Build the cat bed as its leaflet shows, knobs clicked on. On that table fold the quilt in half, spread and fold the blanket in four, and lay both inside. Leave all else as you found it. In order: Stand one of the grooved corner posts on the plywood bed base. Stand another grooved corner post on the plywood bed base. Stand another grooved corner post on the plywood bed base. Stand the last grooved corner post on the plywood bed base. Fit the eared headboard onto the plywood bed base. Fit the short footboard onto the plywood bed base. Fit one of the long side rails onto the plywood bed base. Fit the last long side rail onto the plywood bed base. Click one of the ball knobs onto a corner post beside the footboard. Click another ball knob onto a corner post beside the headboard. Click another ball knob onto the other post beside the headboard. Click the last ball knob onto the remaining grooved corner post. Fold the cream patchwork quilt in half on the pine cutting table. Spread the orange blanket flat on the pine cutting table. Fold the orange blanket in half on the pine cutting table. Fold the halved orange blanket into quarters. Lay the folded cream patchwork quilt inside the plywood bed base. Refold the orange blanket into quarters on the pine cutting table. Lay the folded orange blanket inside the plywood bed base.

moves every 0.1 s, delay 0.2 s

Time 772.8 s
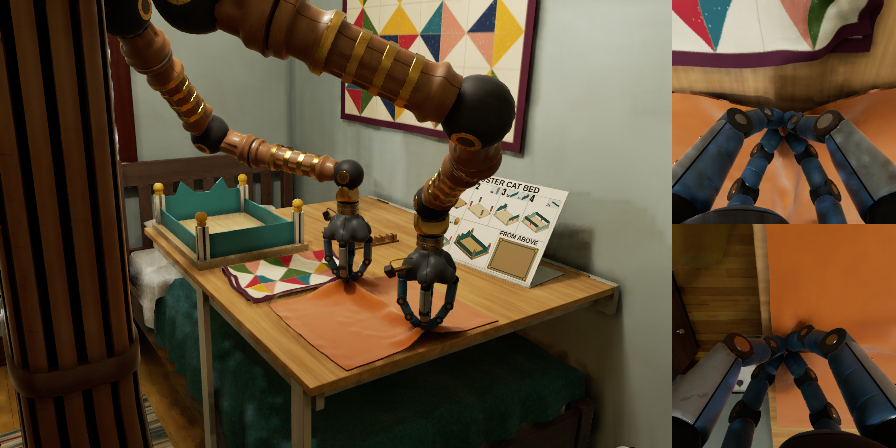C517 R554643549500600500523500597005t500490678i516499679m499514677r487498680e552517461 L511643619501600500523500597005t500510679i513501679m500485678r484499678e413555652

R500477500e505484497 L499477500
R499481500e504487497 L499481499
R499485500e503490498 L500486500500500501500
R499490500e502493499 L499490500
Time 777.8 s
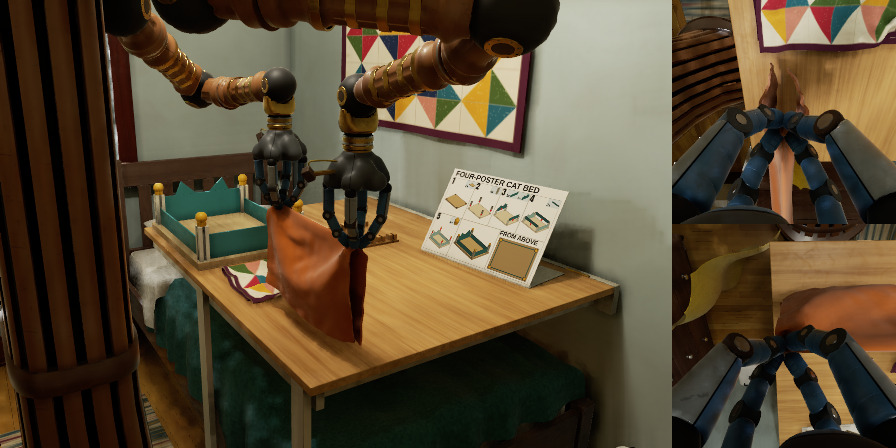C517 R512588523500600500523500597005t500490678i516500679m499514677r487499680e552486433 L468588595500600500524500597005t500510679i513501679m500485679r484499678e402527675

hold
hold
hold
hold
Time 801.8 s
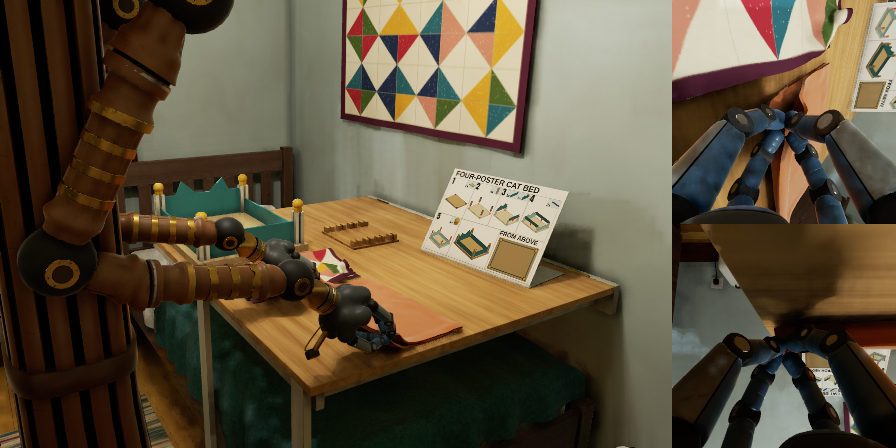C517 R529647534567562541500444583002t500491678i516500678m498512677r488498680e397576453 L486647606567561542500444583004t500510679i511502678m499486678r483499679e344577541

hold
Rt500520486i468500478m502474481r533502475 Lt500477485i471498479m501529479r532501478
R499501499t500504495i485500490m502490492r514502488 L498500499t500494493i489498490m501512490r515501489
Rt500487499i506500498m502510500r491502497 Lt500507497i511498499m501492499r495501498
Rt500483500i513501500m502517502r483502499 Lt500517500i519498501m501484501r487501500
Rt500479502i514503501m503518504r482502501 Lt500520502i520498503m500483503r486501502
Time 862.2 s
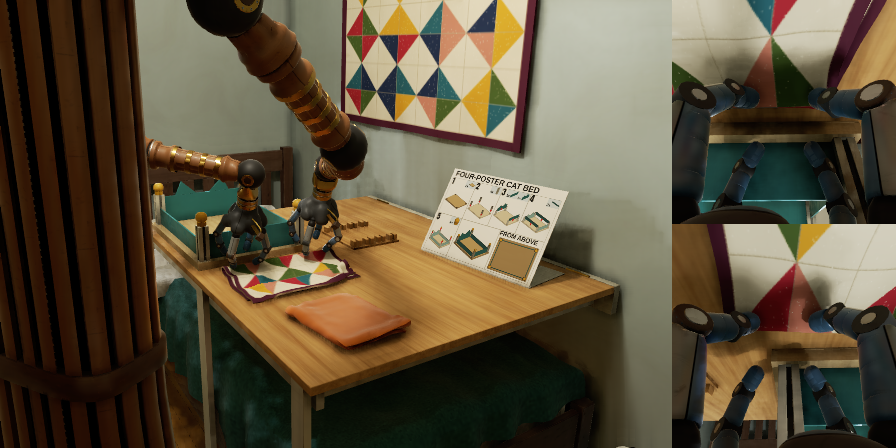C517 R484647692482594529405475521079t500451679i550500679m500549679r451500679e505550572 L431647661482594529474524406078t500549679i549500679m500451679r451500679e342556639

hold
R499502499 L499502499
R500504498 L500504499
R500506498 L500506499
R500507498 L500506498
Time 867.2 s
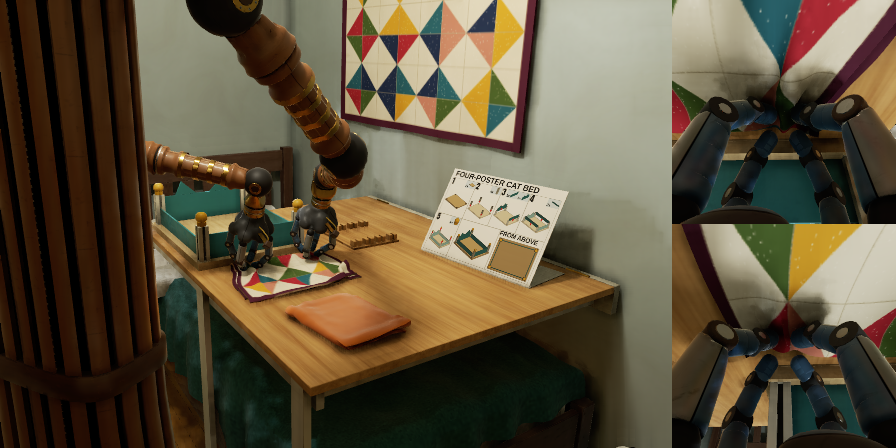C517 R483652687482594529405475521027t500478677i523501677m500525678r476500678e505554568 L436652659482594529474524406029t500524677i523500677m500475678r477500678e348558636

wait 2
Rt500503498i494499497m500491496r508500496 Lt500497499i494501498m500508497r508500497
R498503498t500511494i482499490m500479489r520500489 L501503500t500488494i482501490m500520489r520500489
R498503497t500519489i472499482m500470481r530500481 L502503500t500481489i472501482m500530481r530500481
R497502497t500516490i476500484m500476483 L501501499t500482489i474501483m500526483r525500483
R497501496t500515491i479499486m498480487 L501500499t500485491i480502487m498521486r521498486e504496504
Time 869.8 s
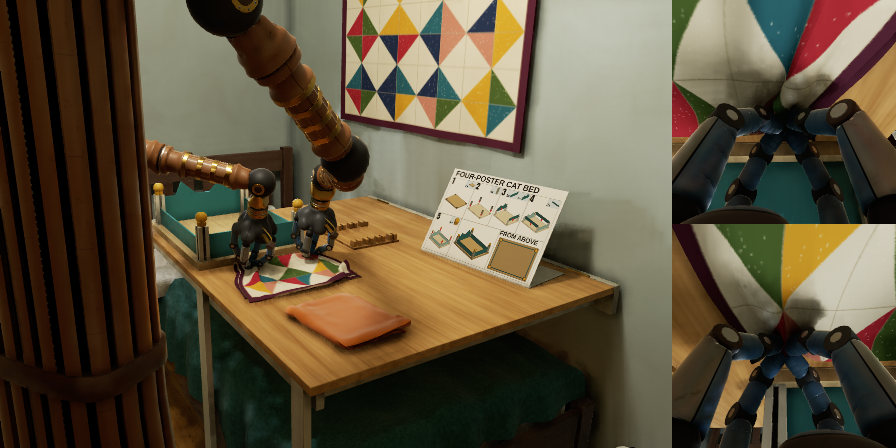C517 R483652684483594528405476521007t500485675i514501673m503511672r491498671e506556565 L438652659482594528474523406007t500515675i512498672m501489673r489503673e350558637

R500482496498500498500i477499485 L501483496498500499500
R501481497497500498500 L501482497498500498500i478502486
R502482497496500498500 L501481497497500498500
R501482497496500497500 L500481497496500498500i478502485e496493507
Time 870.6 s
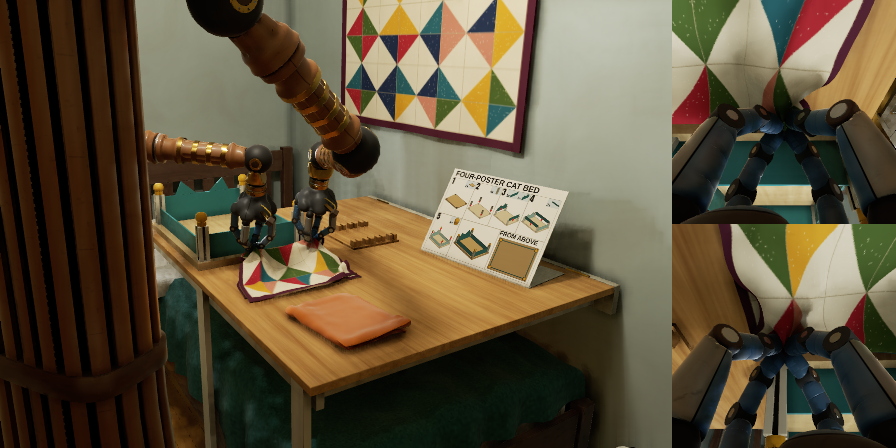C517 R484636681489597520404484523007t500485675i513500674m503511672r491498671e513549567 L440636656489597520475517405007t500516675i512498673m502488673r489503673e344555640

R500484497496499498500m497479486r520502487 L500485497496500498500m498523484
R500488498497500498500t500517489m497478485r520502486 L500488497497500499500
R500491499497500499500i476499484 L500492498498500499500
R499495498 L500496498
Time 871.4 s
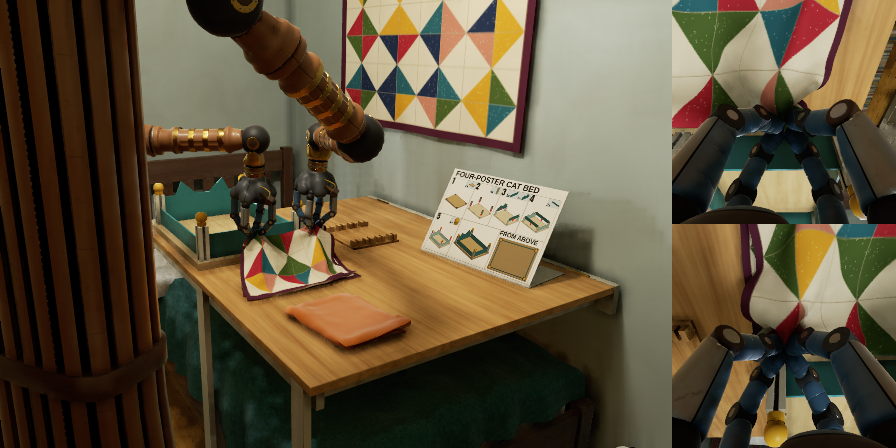C517 R485627679493599512403490524006t500486675i513501674m503511673r491498672e514545570 L442627654493599513475511404007t500516675i512498673m501489673r489503673e342554641

Rm497477484
Rt500518489
hold
R499498499i475499483 L499499499499500499500
R500496498499500500500t500518488r521502485 L499496498
R502492497498500499500i475499482 L500493497498499499500
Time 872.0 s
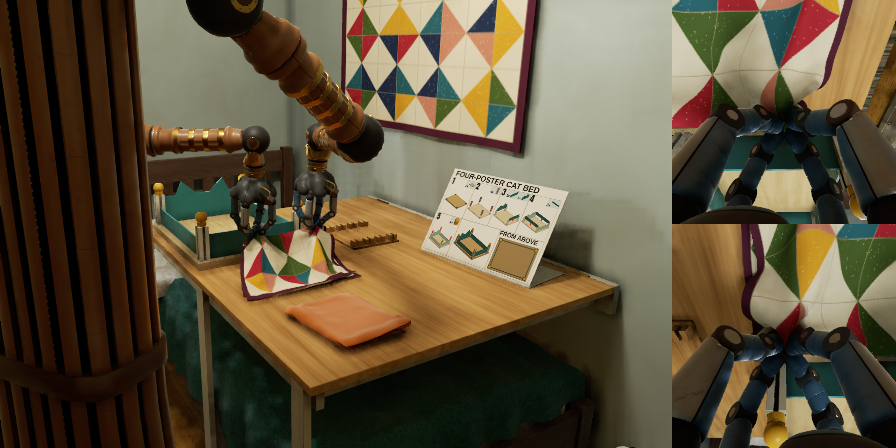C517 R485627679493599512403491524006t500486676i513501674m503511673r491498672e514545570 L442627654493599512475510404007t500516675i512498673m501489674r489503673e342554641

R503488496497500498500r521503485e506489505 L501489495497499498500e501495504
R503485494497500498500m497477484 L501486493496500498500
R504483494496500498500 L502483493496500498500
R504482493495500497500 L503482492496500497500
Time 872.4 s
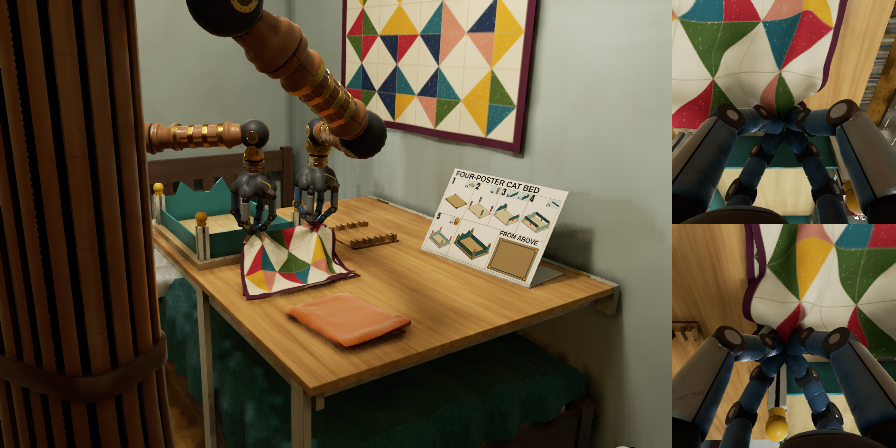C517 R487622678495600508403493524005t500486676i513501674m503511673r491497672e516542571 L442622652495600508476507403007t500516675i512498673m501489674r489503673e341553642

R504480493495500497500 L502481492495500497500
R504479494495500498500 L501481492495500497500
R503480494496500498500 L502481494496500497500
R502479495496500497500 L502481494496500498500e503493506
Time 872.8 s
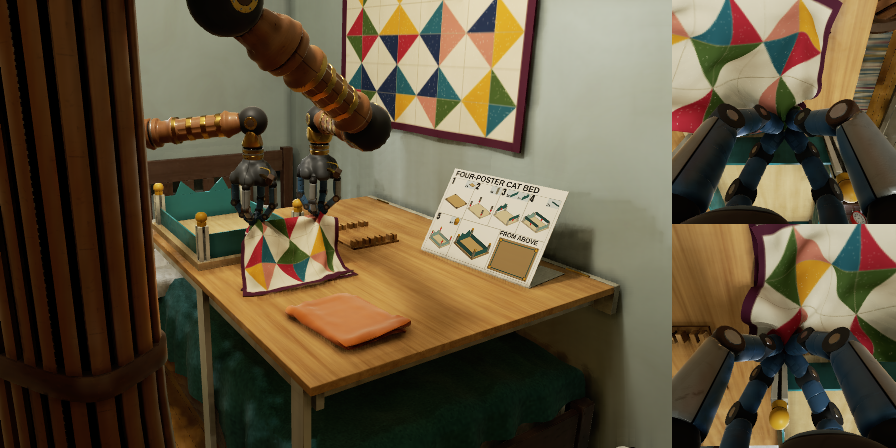C517 R490613674499600501403498525005t500486676i513501674m503511673r491497672e518538573 L444613648500600501476501403007t500516675i512498673m501489674r489503673e340553642

R502479495496500497500 L501480495496500498500
R502479496496500498500 L501479496497500498500
R502479496496500498500 L501480496497500498500e503491508
R501480496497500498500 L501481496496500498500e501482515
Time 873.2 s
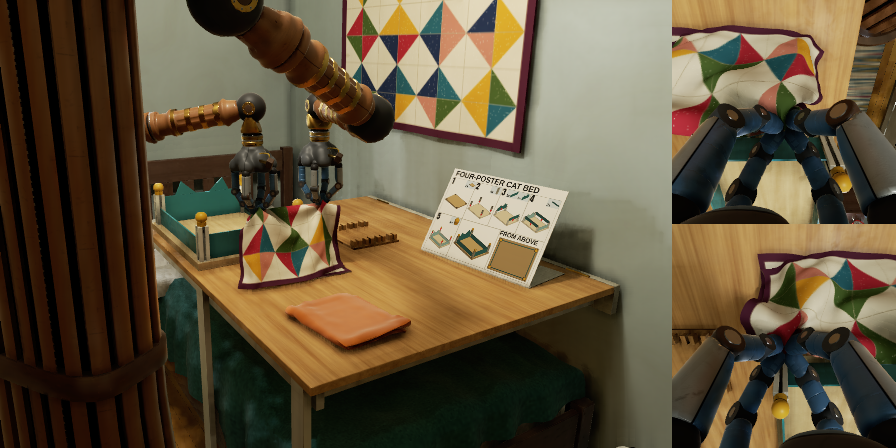C517 R491604672502600496403503525005t500486676i513501674m503511673r491497672e520533575 L445604646503600496476497403007t500516675i512498673m501489674r489503673e340551643

R500483496497500498500 L500482497497500498500e500480516
R500486497497500499500 L500485497497500499500e501488510
R500489498498500499500e502489506 L500490497498500499500e503494504
R500493499 L500494498499500499500
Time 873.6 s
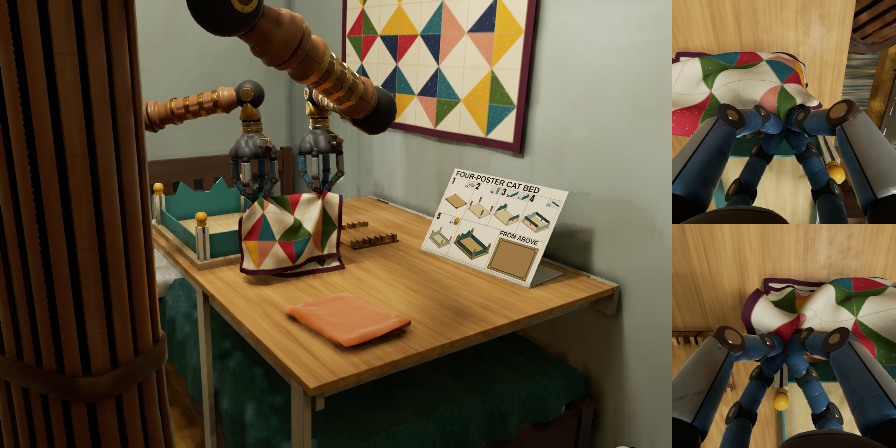C517 R492596671504600492403506524005t500486676i513501674m503511673r491497672e521529577 L446596644505600492476493403007t500515675i512498673m501489674r489503673e340545648

R499497499499500499500
hold
hold
hold
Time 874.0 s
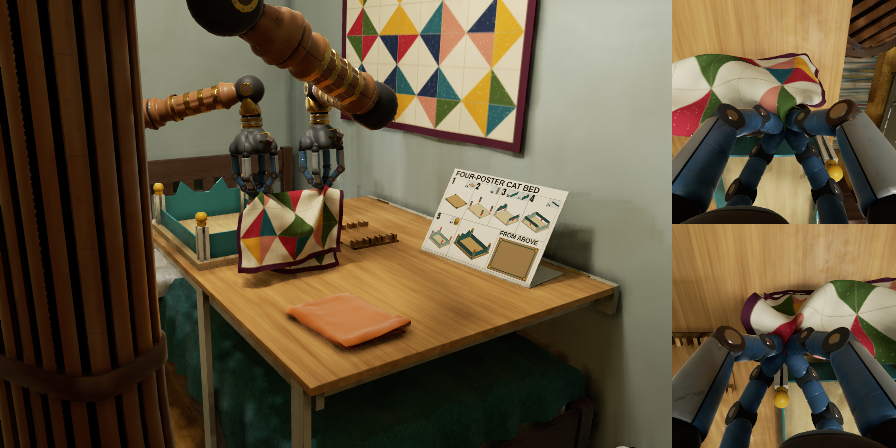C517 R493594670505599491403507524005t500486676i513501674m503511673r491497672e522528578 L447594644506599491476492403007t500515675i512498673m501489674r489503673e340545648

hold
hold
hold
hold
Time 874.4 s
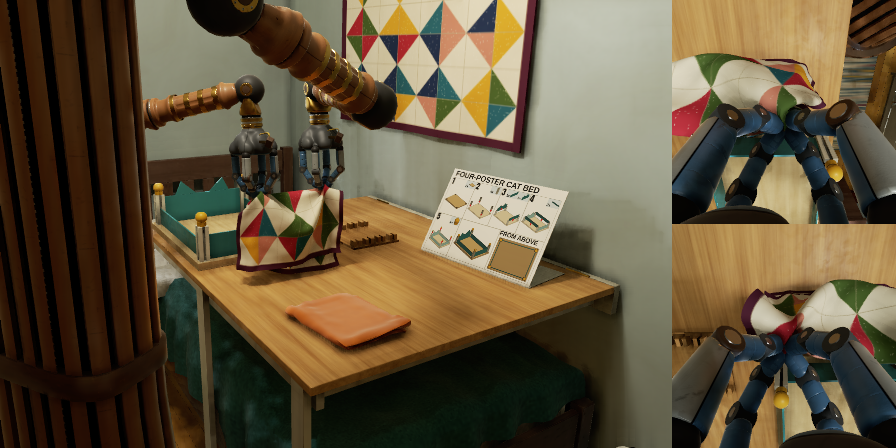C517 R492594670505599491403507524005t500486676i513501674m503511673r491497672e521527578 L447594644506599491476492403007t500515675i512498673m501489674r489503673e340545648

R499498499 L498498499
R499494499e500492501 L498494499e502492502
R499488500e500485501 L498488500e502485501
R498483499e500480501 L498483500e502480501
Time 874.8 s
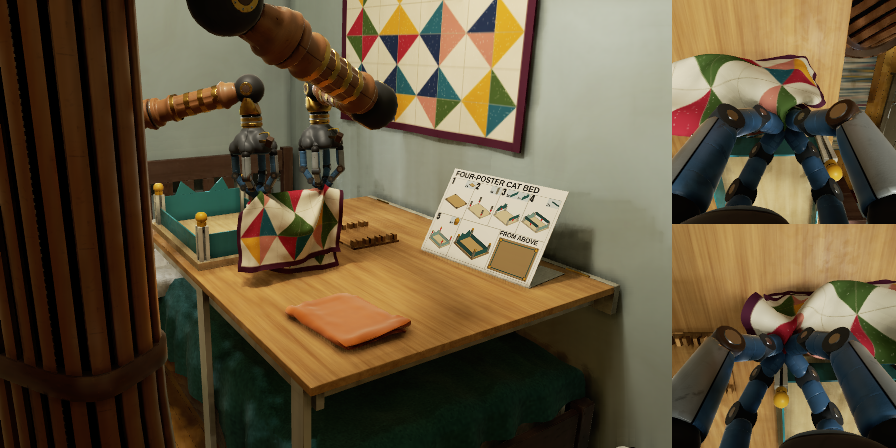C517 R493593670505599491403507524005t500486676i513501674m503511673r491497672e522526578 L447593644506599491476492403007t500515675i512498673m501489674r489503673e340544648

R498479499e500478502 L498479499e503478502
R498474499e501476502 L499475499e504477503
R498476500e500477502 L499477499e503477503
R499481500e499479501 L499481500e502478502
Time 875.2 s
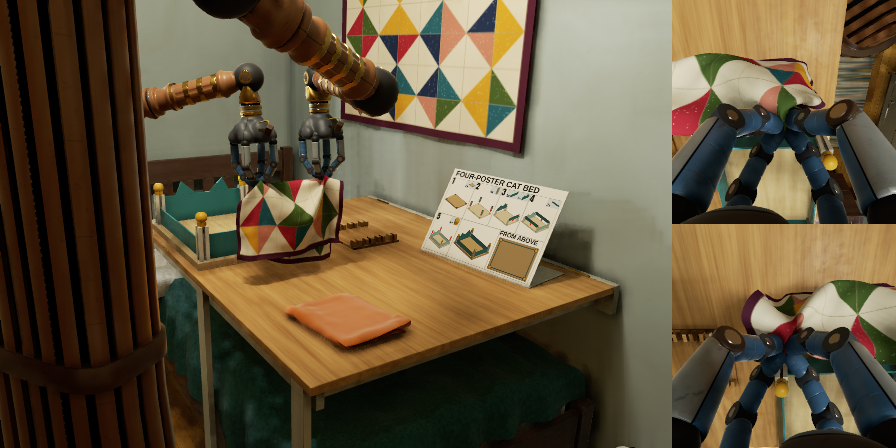C517 R492583670505599491403507524005t500486676i513501674m503511673r491497672e522517578 L447583644506599491476492403007t500515675i512498673m501489674r489503673e340535648

R499482499e499479501 L498482500e502479501
R498480499e500478501 L498480500e502478501
R498479499e500477501 L498480499e502478502
R498481499e500478501 L498481499e502478502
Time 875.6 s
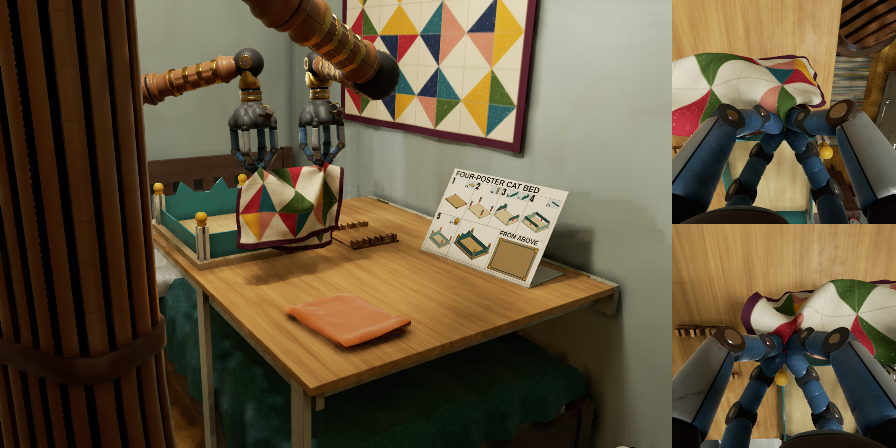C517 R493574670505599491403507524005t500486676i513501674m503511673r491497672e522509578 L447574644506599491476492403007t500515675i512498673m501489674r489503673e340526648

R499481500e500479502 L498481499e503478502
R499481500e499479502 L499481500e503479501
R498480499e500478501 L499481500e503479501
R498480499e500478501 L498481499e502478501
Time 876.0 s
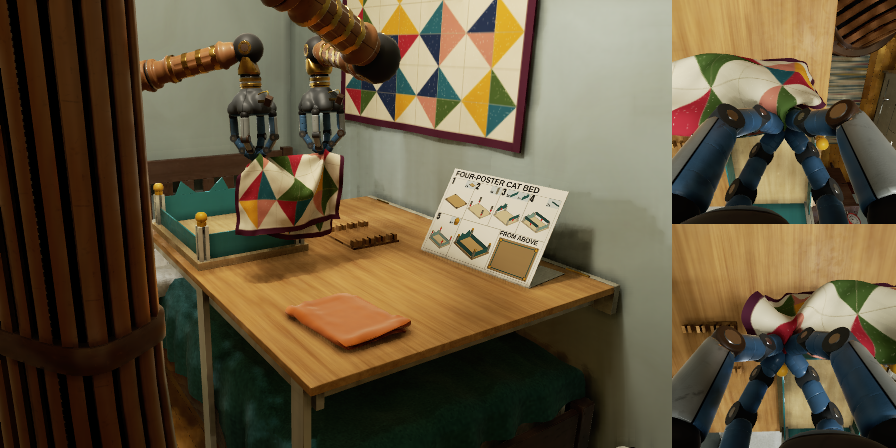C517 R493565670505599491403507524005t500486676i513501674m503511673r491497672e522500578 L447565644506599491476492403007t500515675i512498673m501489674r489503673e340517649

R499481499e500478501 L498481499e502478502
R498481499e499479502 L498481499e502478502
R498481500e499479502 L498481499e503479502
R498482500e499479502 L498482500e503480501
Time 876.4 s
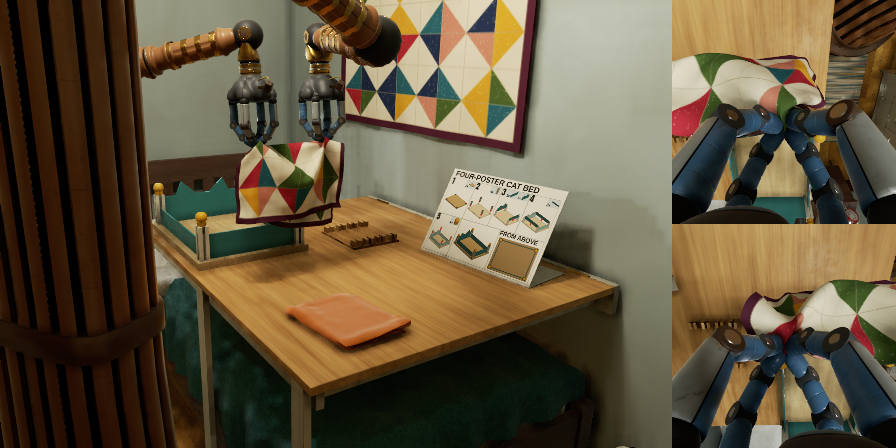C517 R493557670505599491403507524005t500486676i513501674m503511673r491497672e522491578 L447557644506599491476492403007t500515675i512498673m501489674r489503673e340508649

R499482499e500479501 L498482500e503479501
R499481499e500478501 L498481499e503478502
R498482499e500479501 L499483499e502479501
R498486499e498481501 L499487499t500484490e502480500
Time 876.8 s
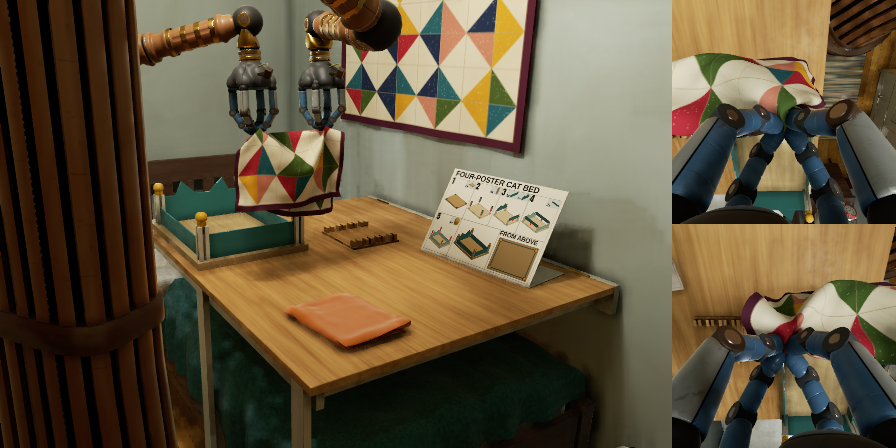C517 R493548670505599491403507524005t500486676i513501674m503511673r491497672e522482578 L447548644506599491476492403007t500515675i512498673m501489674r489503673e340500648

R498492499e499487501 L498492499e502486500
hold
hold
hold
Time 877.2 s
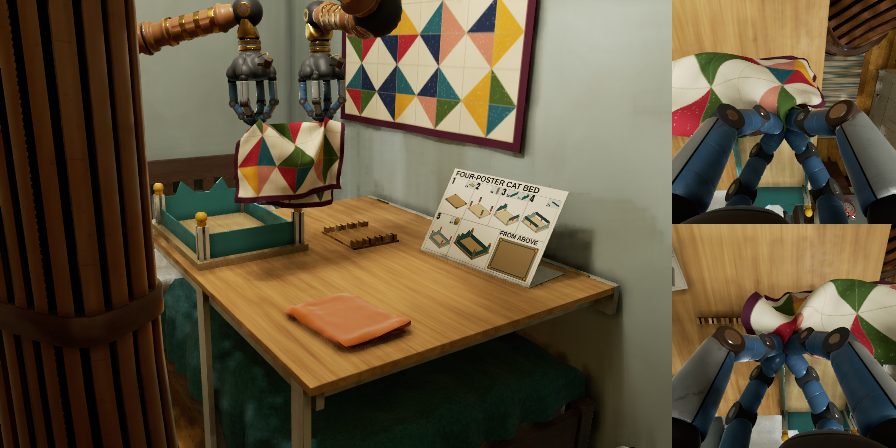C517 R492544670505599491403507524005t500486676i513501674m503511673r491497672e522477578 L447544644506599491476492403007t500515675i512498673m501489674r489503673e340495648

Lt500484489
hold
L498500499
hold
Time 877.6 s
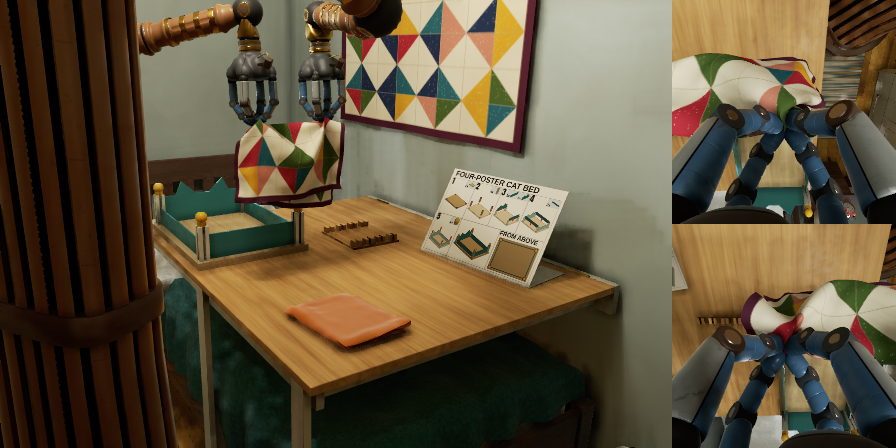C517 R493544670505599491403507524005t500486676i513501674m503511673r491497672e522478578 L447544644506599491476492403007t500515675i512498673m501489674r489503673e340495648

hold
hold
hold
hold
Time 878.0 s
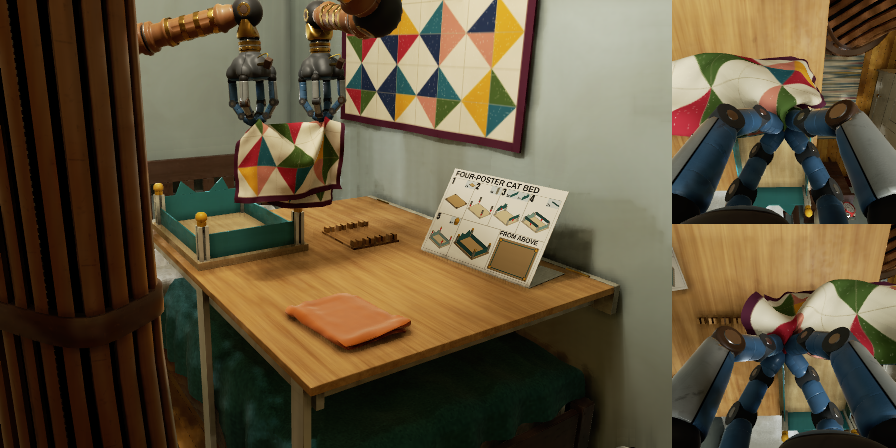C517 R493544670505599491403507524005t500486676i513501674m503511673r491497672e522477578 L447544644506599491476492403007t500515675i512498673m501489674r489503673e340495648

hold
hold
hold
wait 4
R498500497500502500500 L497500500500502500500
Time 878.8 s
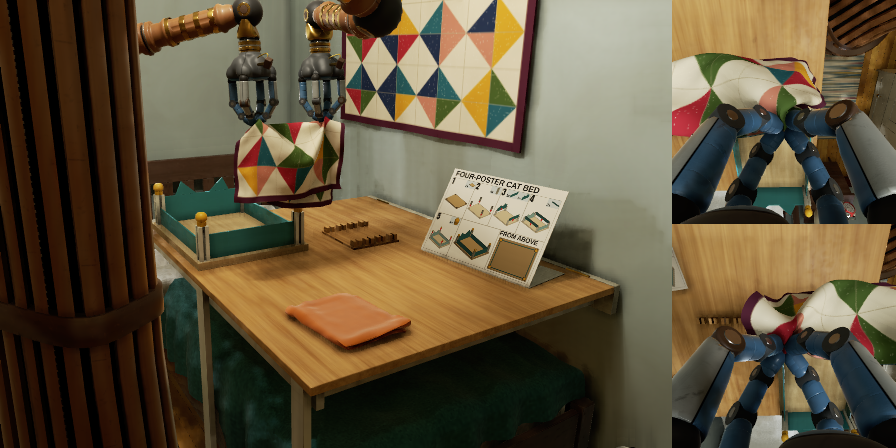C517 R493544670505599491403507524005t500486676i513501674m503511673r491497672e522477578 L447544644506599491476492403007t500515675i512498673m501489674r489503673e340495648

R498499495500504500500 L495500501500504500500
R498499492501506500500 L493500501500506500500
R498499489501508501500 L491499502501508500500
R498499486501509501500 L490498503501509501500m499523483
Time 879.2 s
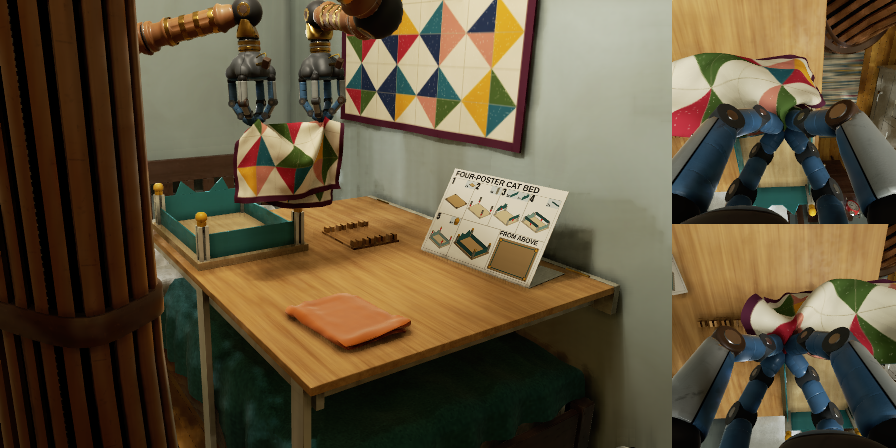C517 R492544669505599491405507530005t500486676i513501674m503511673r491497672e523479576 L445544644505599490471492405007t500515675i512497673m501489674r489503673e339494648

R497499485501510500500 L490498503501511501500
R497499485501512500500 L490499503501512500500
R496498485501512500500 L489499504501511500500
R496498484501511500500m497477484e510500489 L490499504501511501500t500484490
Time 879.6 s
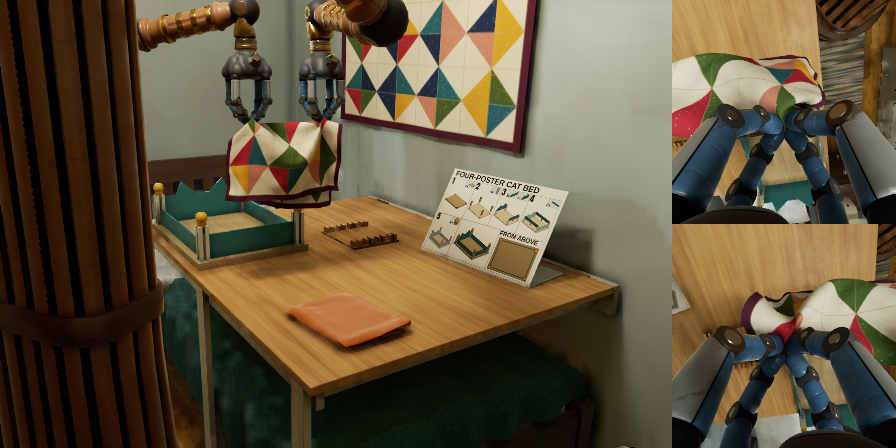C517 R492543663503600492410506543005t500486676i513501675m503511673r491497672e524482572 L442543646503600492458494410007t500515675i512497673m501489674r489503673e337492650

R496499484500511500500e515492490 L490499504501511501500
R496499484500511501500e515490491 L491499505501511500500
R495499484501511501500e514492490 L492499505501511500500
R494498483501512500500e510498489 L492499504501512500500i477503485
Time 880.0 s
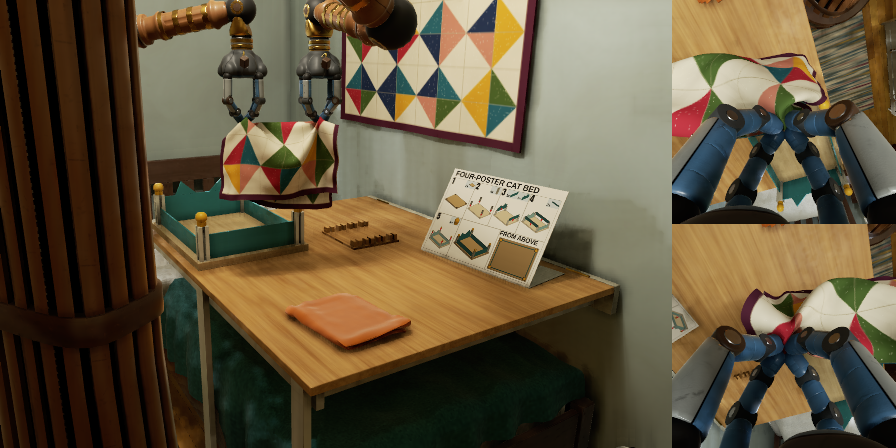C517 R490543656501600494420504560004t500486676i514500675m503510673r491497672e530483565 L438543648501600493441495419006t500515675i512497673m501489674r489503673e334488652

R494499483500512500500e506504489 L492499504501512500500r523497484
R493499483500511501500e507500490 L492499504501511500500
R492499483501511501500i474500482e510494491 L493499505501511500500t500484489
R493498484501511500500e508498490 L494499505502511500500r524496483
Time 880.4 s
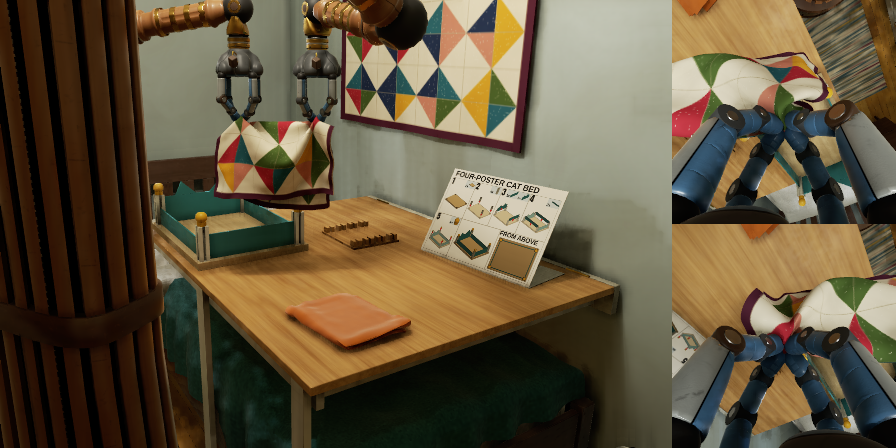C517 R488542648500600496432503573004t500486676i514500675m503510673r491497672e534484559 L435542651500600495427496431006t500515675i512497673m501489674r489504673e331485654

R492499484500511500500e504504491 L494499504502511500500m500524483
R491499483500512500500e506499492 L494498504501511500500
R491499483501511500500e509493493 L495498504501512500500
R491499484501511500500e507496492 L495499504501512499500
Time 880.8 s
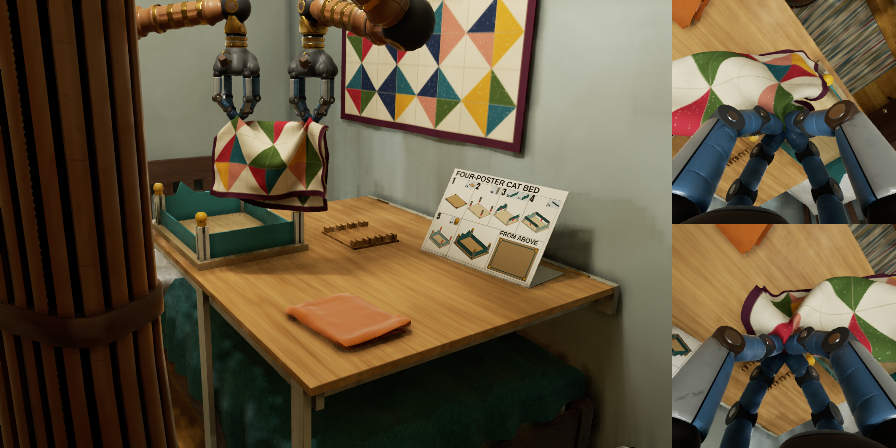C517 R485541641499600498446502584004t500487676i514500675m504510673r491498672e537484554 L434541653499600497417498445006t500514675i511497673m500489674r490504674e330481656

R490498484501511500500e503503492 L496499504501511499500
R491498486500510499500r522502485e502502494 L496499504501510499500
R492499488500509500500e504497496 L497500502501508500500
R493500491500507500500e506493498 L497500502501506500500
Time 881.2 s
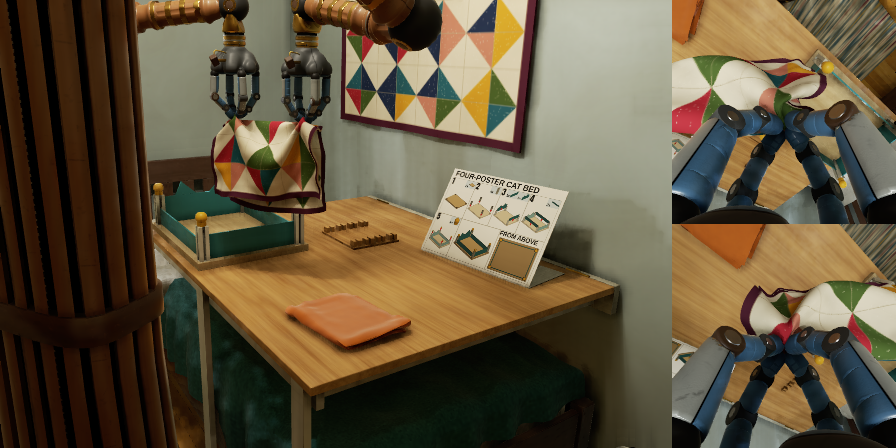C517 R482541636499600500459500591004t500487676i514500675m504510673r491498672e538484550 L433541655500600499409499459006t500514675i511497673m500489674r490504674e328479657

R495501493500504500500e506492500 L498500501500505500500
R497500496500502500500t500518488e503494501
Re501497501 L498500500
R498500499
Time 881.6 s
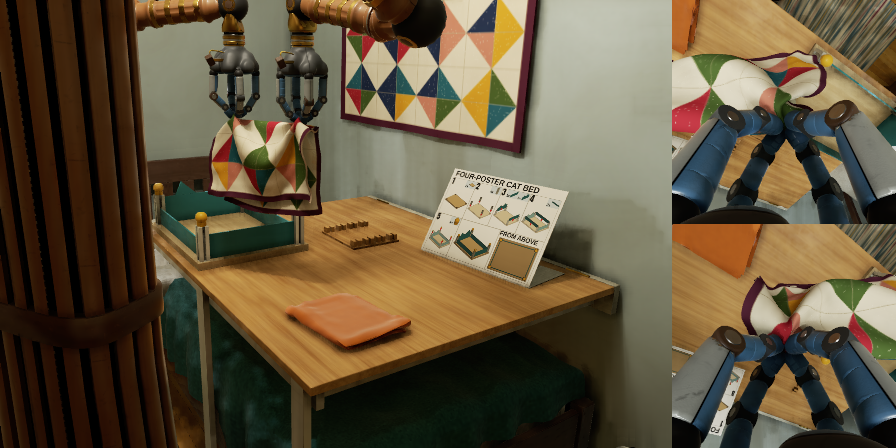C517 R480541632500600500468500595004t500487676i514500675m504510673r492498672e540482549 L432541656500600499406499467006t500514675i511497673m499489674r490504674e328477658

hold
hold
hold
hold
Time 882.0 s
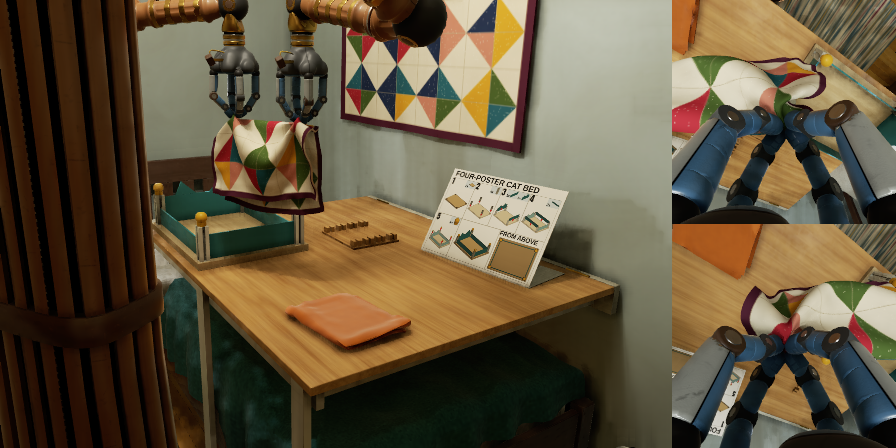C517 R479540632500600500468500595004t500487676i514500675m504510673r492498672e540482549 L432540656500600499406499467006t500514675i511497673m499489674r490504674e328477658

L498500499
hold
hold
hold
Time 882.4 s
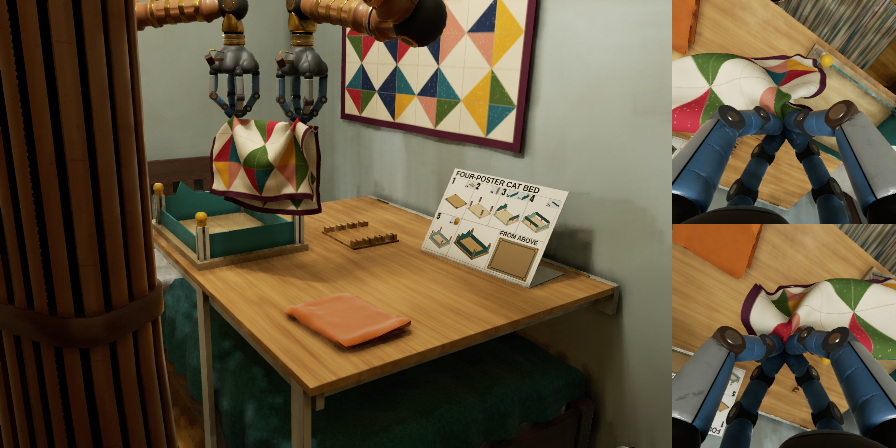C517 R480540632500600500468500595004t500487676i514500675m504510673r492498672e540482549 L432540656500600499406499467006t500514675i511497673m499489674r490504674e328477658

hold
hold
hold
B500501499
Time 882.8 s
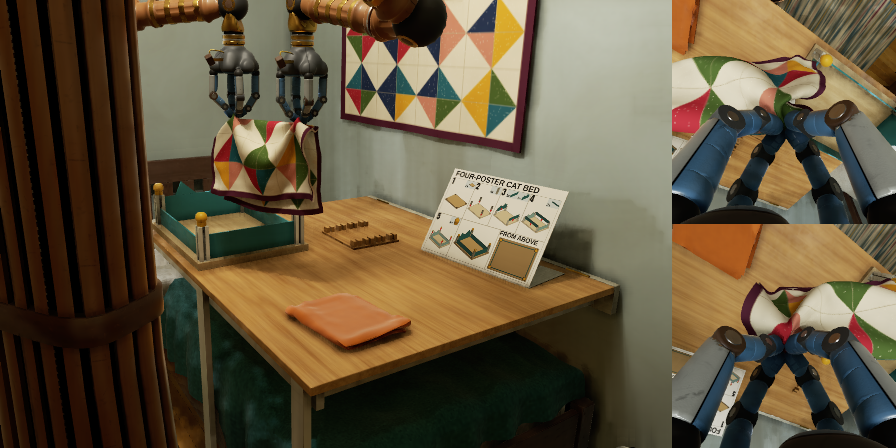C517 R479540632500600500468500595004t500487676i514500675m504510673r492498672e540482549 L432540656500600499406499467006t500514675i511497673m499489674r490504674e328477658

B502505498
B503511496
B505516493
B506521490
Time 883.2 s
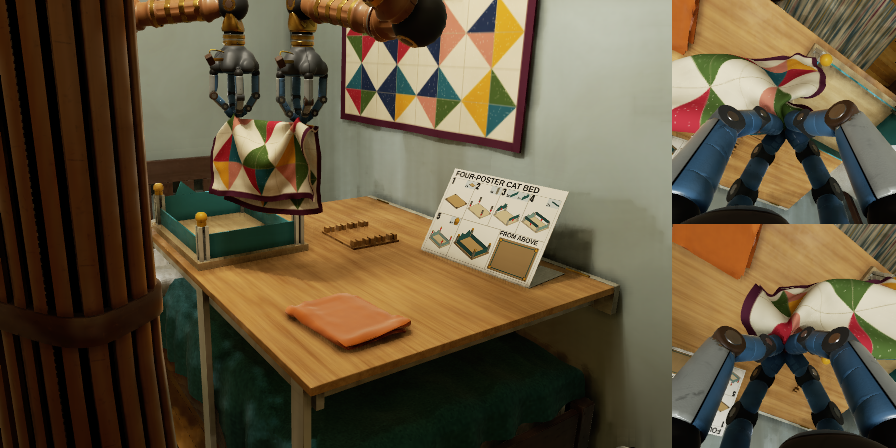C517 R479540633499600500469500595004t500487676i514500675m504510673r492498672e539482550 L432540657499600499405499468006t500514675i511497673m499489674r490504674e327477660

B507526489
L498500498 B509530487
B510534484
B511539482
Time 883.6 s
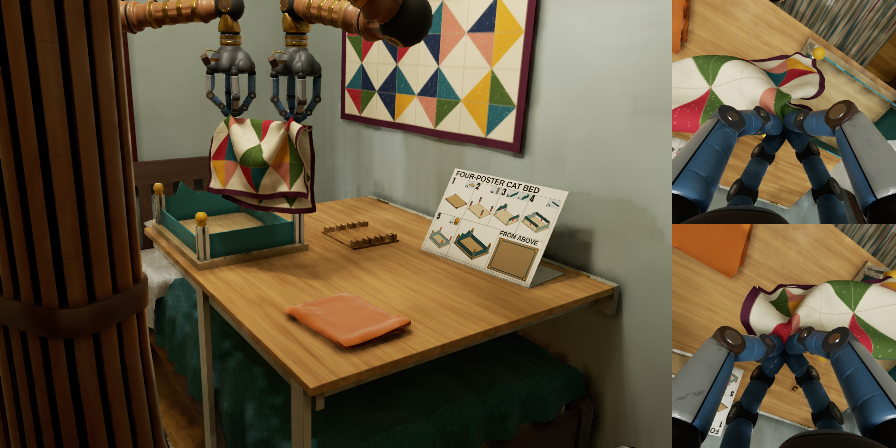C517 R475541638500600500471500596004t500487676i514500675m504510673r492498672e534482551 L428540663500600499405499470006t500514675i511496673m499489674r490504674e324477667

B513543481
Lt500484490 B515547479
B516551478
B516554476
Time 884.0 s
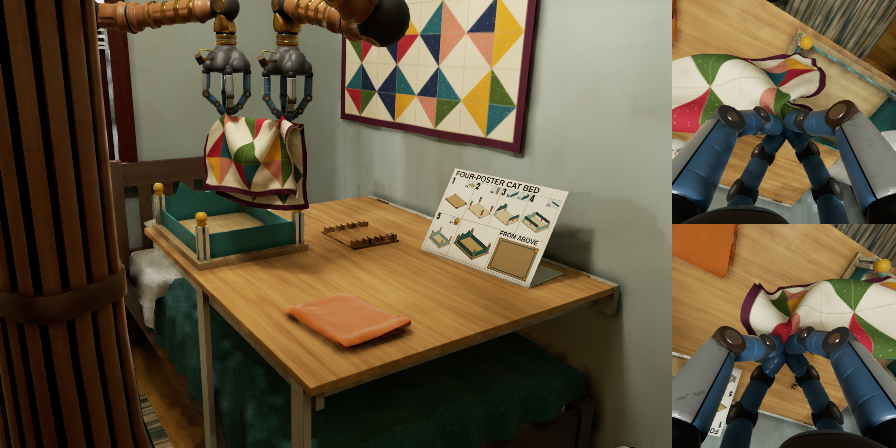C517 R467540646500600500478500597004t500487676i514500675m504510673r492498672e520482557 L422540675499600499403499477006t500514675i511496673m499489674r489504674e319477687

B517556475
B518558474
B519560473
B519562472
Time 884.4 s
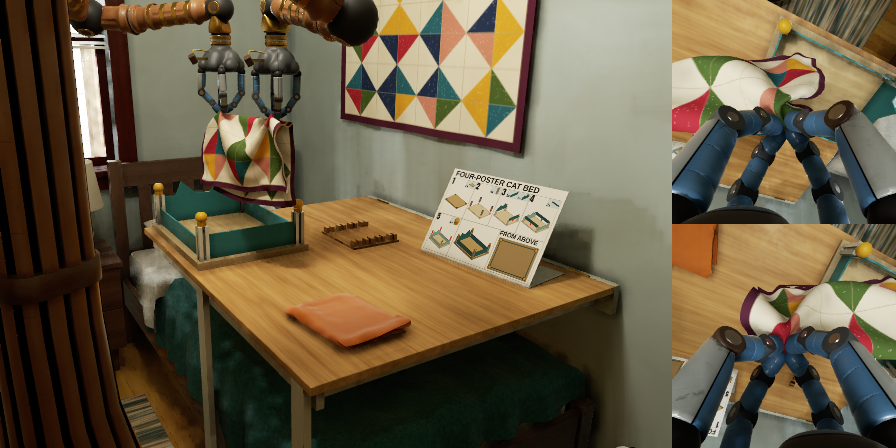C517 R458540659500600500485500599003t500487676i514500675m504510673r492498672e504482565 L416540690500600499401499484005t500514675i511496673m499489674r489504674e314477711

B520564472
B520564471
B520564471
Rm496477484 B520564472
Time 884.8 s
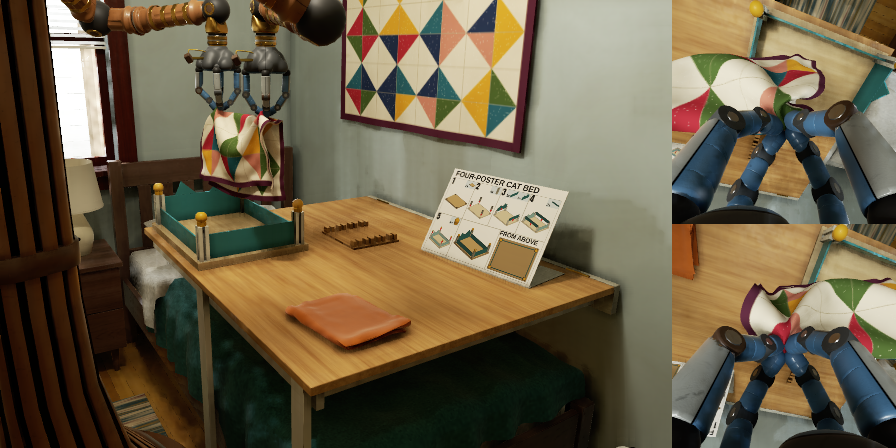C517 R450540673500600500494500600003t500487675i514500675m504510673r492498672e487482576 L411540708499600499400499493005t500514675i511496673m499489674r489505674e311477737

B520563472
B519562472
Ri473500481r522502484 B519561473
B518559473
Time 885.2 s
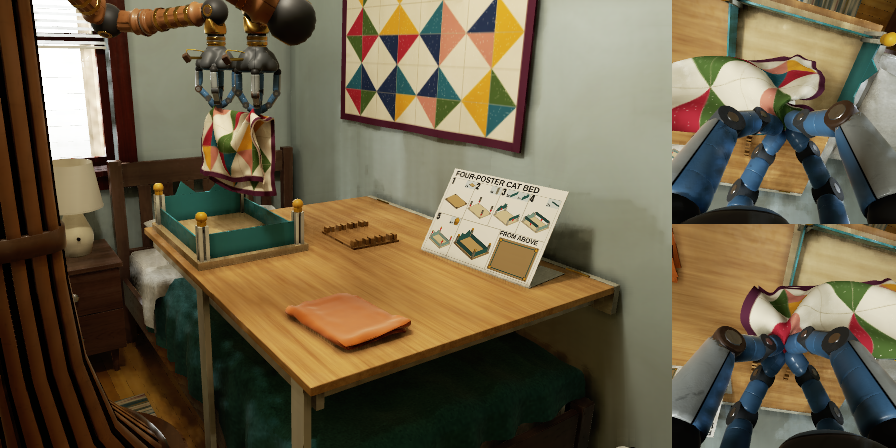C517 R443540688500600500503500600003t500487676i514500675m504510673r492498673e471482588 L406540727499600499400499502005t500514675i511496672m498489674r489505674e310477764

B518556474
B517554476
B516551478
B514548479
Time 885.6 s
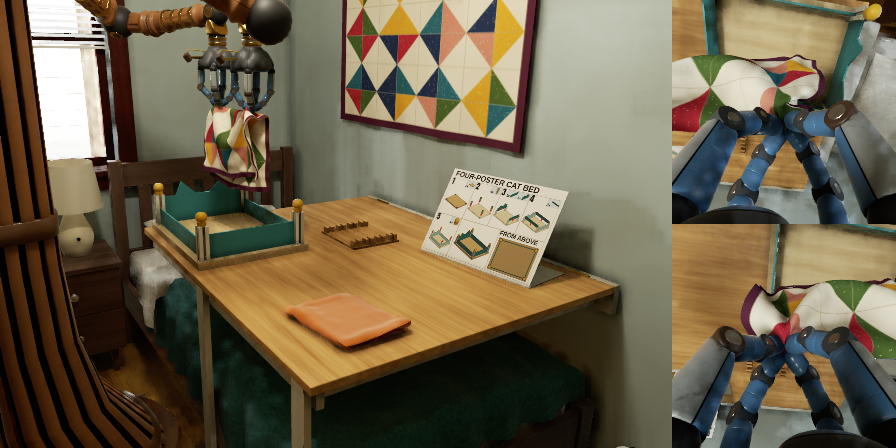C517 R438540700500600500510500600003t500487676i514500675m504509673r492498673e461482597 L405540742499600499400499509005t500514675i511496672m498489674r489505674e311477783

B513544480
B512540482
B511536484
B509531486
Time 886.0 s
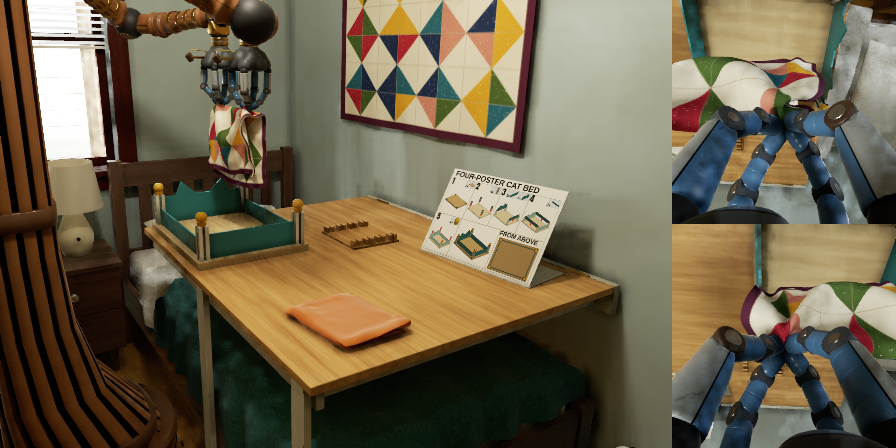C517 R434540713500600500517500599003t500487676i514500675m504509673r492498673e448482610 L404540757499600499401500516005t500514675i510496672m498489674r489505674e313477807

B508526488
B507522491
B505517493
B503511495
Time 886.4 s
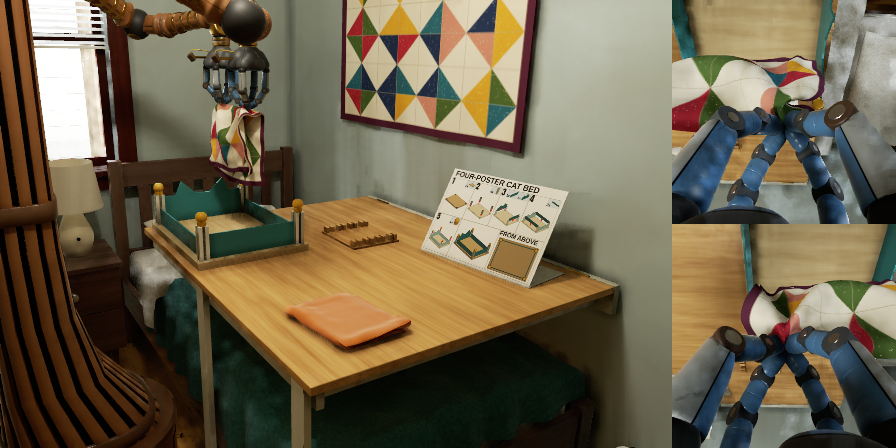C517 R433540720500600500521500598003t500487676i514500675m504509673r492498673e443482617 L404540765499600499402499520005t500514675i510496672m498489674r489505674e315477819

B501506497
hold
hold
hold
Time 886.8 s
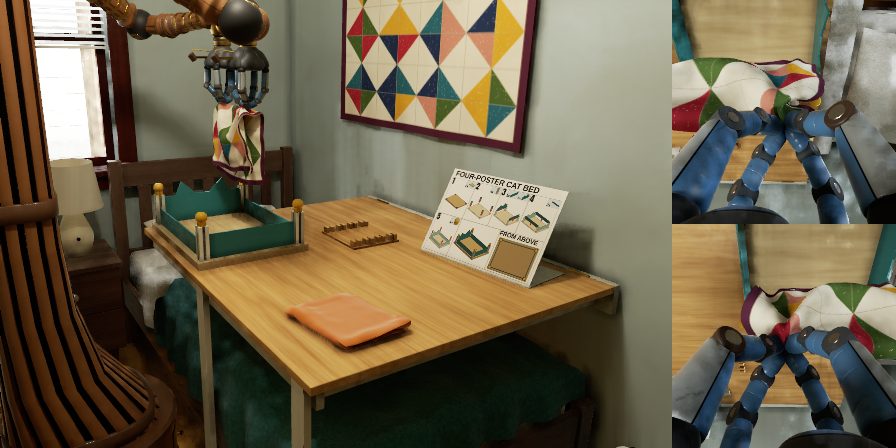C517 R432540722500600500522500598003t500487676i514500675m504509673r492498673e441482618 L404541767499600499402499521005t500514675i510496672m498489674r489505674e316477822

hold
hold
L499501501500500499500
hold
